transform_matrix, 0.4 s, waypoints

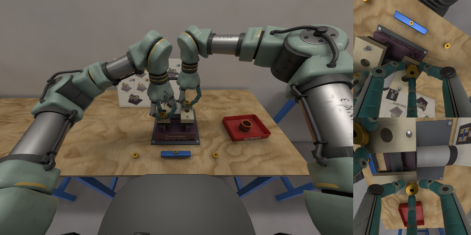R 547 -46 188, 0 0 -100, 84 -54 0, 35, tips 0 -26 146, 22 13 146, -22 12 146. L 467 58 188, 0 0 -100, -84 54 0, 35, tips 0 26 147, 22 -12 147, -22 -12 146. Base. Head 0 45. Camera 108 0 529, 70 0 -71, 0 -100 0
right matrix: 0.536 0.844 0.001 0.547 0.844 -0.536 0.000 -0.046 0.001 0.001 -1.000 0.188; gripper: 0.035; thumb: 0.000 -0.026 0.146; index: 0.022 0.013 0.146; middle: -0.022 0.012 0.146
left matrix: -0.535 -0.845 0.000 0.467 -0.845 0.535 0.000 0.058 0.000 0.000 -1.000 0.188; gripper: 0.035; thumb: 0.000 0.026 0.147; index: 0.022 -0.012 0.147; middle: -0.022 -0.012 0.146
base: 0.000 0.000 0.000
head: 0.001 0.787

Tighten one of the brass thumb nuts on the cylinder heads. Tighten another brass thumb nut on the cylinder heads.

right matrix: 0.533 0.846 0.001 0.547 0.846 -0.533 0.000 -0.046 0.000 0.001 -1.000 0.188; gripper: 0.027; thumb: 0.000 -0.022 0.146; index: 0.018 0.011 0.146; middle: -0.018 0.010 0.146
left matrix: -0.530 -0.848 -0.001 0.467 -0.848 0.530 0.000 0.058 0.000 0.001 -1.000 0.188; gripper: 0.025; thumb: 0.000 0.020 0.147; index: 0.017 -0.010 0.147; middle: -0.018 -0.010 0.147
head: 0.003 0.785
